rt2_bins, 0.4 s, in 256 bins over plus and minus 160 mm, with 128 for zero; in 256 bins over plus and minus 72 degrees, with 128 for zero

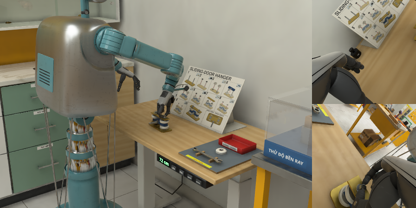R 405 -147 69, -1 0 -100, -96 -29 1, 8, tips 19 30 106, 19 62 109, 7 44 67. L 418 199 143, 0 0 -100, -93 36 0, 96, tips 15 12 123, 21 -106 124, 4 -106 125. Base. Camera -779 -1623 749, 58 76 -31, 79 -61 0

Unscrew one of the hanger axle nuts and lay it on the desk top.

0 129 129 128 128 127 83 234 127 129 128 127 128 127 128 128 133 128 128 128 128 128 128 0 128 128 128 128 128 128 128 128 128 128 128 128
